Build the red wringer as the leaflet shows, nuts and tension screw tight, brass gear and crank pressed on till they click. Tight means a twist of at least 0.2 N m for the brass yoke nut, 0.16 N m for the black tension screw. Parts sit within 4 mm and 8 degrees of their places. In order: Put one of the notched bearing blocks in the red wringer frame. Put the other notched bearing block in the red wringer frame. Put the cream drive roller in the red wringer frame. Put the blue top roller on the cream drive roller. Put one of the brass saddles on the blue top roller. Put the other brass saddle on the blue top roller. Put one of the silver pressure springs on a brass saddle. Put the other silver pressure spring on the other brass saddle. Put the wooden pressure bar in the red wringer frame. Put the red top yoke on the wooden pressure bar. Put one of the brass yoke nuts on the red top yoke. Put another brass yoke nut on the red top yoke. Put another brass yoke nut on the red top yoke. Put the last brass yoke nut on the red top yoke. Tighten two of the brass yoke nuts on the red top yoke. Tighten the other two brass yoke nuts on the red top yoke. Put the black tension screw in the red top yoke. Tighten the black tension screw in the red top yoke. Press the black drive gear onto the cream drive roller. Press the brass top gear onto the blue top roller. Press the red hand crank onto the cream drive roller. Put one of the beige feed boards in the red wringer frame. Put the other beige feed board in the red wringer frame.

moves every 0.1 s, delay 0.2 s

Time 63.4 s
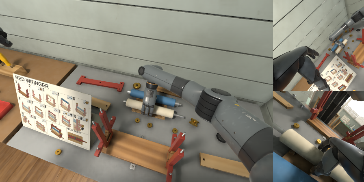C551 R520663352500600500472500404053t516512624i527581625m506580624r484581621e560583305 L413540310500600500443500418096t517513622i529394623m506393625r482393621e374562242 E500550

Rt501504499i500496499m500498499r500499500
Rt502522496i499489497m500495498r500496499
Rt503538489i499481494m500490497r500495499
Rt504541487i498478494m500489497r500493499
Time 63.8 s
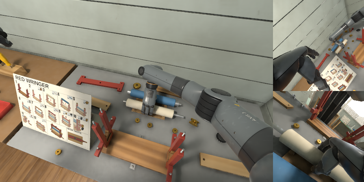C550 R520663352500600500472500404045t517513624i526574625m506575625r485575621e560583305 L413540310500600500443500418096t517513622i529394623m506393625r482393621e374562242 E500550

Rt504541486i498476493m500486496
R500498500t504540487
R500497500t504539487e502495502
R500493500t504537488m500487497
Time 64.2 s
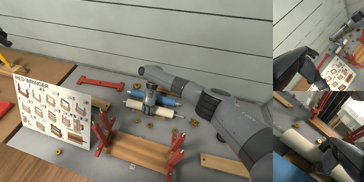C551 R520664352500600500472500404040t516517623i526573625m506574624r485575621e560583305 L413540310500600500443500418096t517513622i529394623m506393625r482393621e374562242 E500550

R500488500t504535489i498478494
R500483500t503533491i498480495m500488497
R500480500t503531491i498481495m500489497
R499472500t502530492
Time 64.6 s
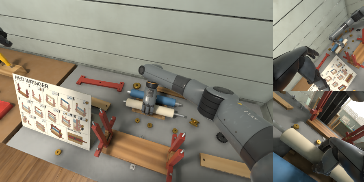C551 R521661352500600500472500404040t517517623i526573625m506574625r485575622e563581305 L413540310500600500443500418096t517513622i529394623m506393625r482393621e374562241 E500550

R500469500t502529493i499482496m500490497r500494498
R500470500t502528493i499483496
R500474499
R499478500t502527493r500496499
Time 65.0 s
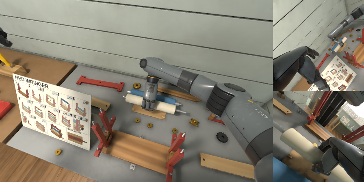C551 R521649352500600500472500404041t517516623i526573625m506574625r485575621e569577306 L413540310500600500443500418096t517513622i529394623m506393625r482393621e374562242 E500550

R500484500t501527494
R500490499
hold
Rt502522495i499487497m500493498r500496499
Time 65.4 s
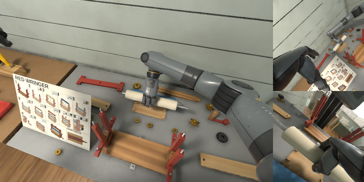C551 R521644352500600500472500404037t516519623i526571625m506572624r485574621e571576306 L413540310500600500443500418096t517513622i529394623m506393625r482393621e374562242 E500550

Rt502520496i499490498
R499495500t502518496r500495499
R499489500i499491498
R500481499t501517496r500496499
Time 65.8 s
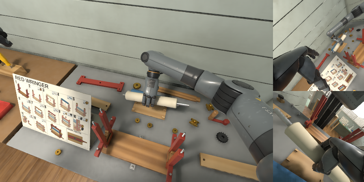C551 R521643352500600499472500404034t516520623i526570624m506572624r485574621e571576306 L413541310500600500443500418096t517513622i529394623m506393625r482393621e374562242 E500550

R500471499t500517497m500494498e510488502
R500463499e510485503
R500455500500500501500e510483503
R500449500e511475504
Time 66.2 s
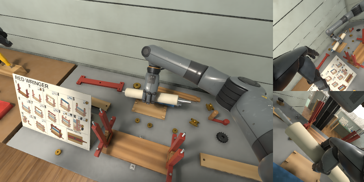C551 R520633352500600500472500404034t516520623i526569624m506572624r485574621e574571307 L413540310500600500443500418096t517513622i529394623m506393625r482393621e374562242 E500550

R500445499501500501500e511467506
R500444498e510461505
R499444497500500501500e508466502
R498445494e506468501
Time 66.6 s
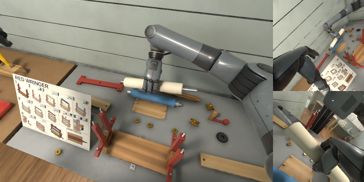C551 R520610352499600501472501404034t516520623i526569624m506572624r485574621e579558309 L413541310500600500443500418096t517513622i529394623m506393625r482393621e374562242 E500550

R496447487500500502500e510465499
R494451479e512472496
R490463467500500502500e515484494
R487476458500500503500e519492491
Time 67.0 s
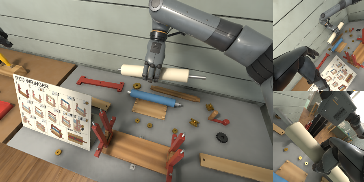C551 R519591348498600501472500404034t516520623i526569624m506572624r485574621e582548308 L413541310500600500443500418096t517513622i529394623m506393625r482393621e374562241 E500550

R486488453500500503500e519494490
R485495450500500503500e518497490
R484497449500499503500
R484497449500499503500
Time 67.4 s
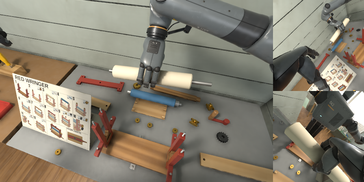C551 R513583327494600502473500404034t516520623i526569624m506572624r485574621e592542304 L413540310500600500443500418096t517513622i529394623m506393625r482393621e373561242 E500551

R484499449500500503500
R484502451500500503500
R487514458500499503500
R490525467
